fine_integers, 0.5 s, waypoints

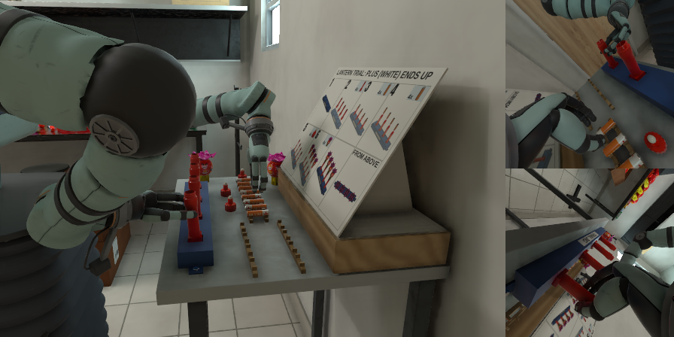R 383 -42 865, 98 1 -17, -2 100 -1, 19, tips 13 22 105, 18 54 105, 4 53 105. L 523 106 855, -4 0 -100, -2 100 0, 25, tips 13 -20 104, 18 -57 105, 3 -58 105. Base. Camera 405 -629 1107, 14 95 -28, 99 -15 0
38309,-4222,86536,-230,17458,5,1880,1308,2242,10451,1805,5436,10534,394,5328,10520,52325,10557,85498,327,-30992,-18,2471,1314,-2014,10411,1772,-5663,10509,341,-5826,10476,0,0,0

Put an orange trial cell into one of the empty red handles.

42257,-4326,89821,836,19386,1516,3031,1312,1705,10458,1805,5995,10535,393,6041,10537,52268,8582,83070,-70,-31371,38,1598,1269,-2367,10414,1760,-5463,10510,343,-5668,10548,-4,-14,-1
